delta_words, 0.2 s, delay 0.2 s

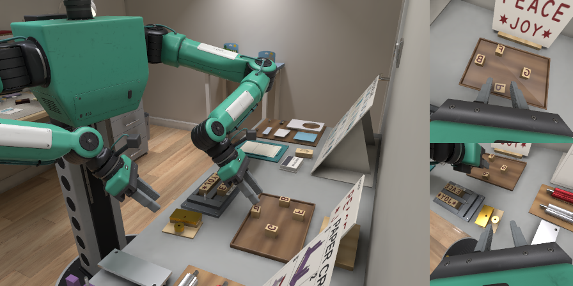R -159 438 650, 63 77 11, 18 0 -98, 38. L 95 489 745, 59 79 -18, -30 1 -95, 38. Base. Camera 562, -1 41 91, 100 3 0

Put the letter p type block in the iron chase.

R right 0 L left 1 down 21 tipnear 1 B500500500
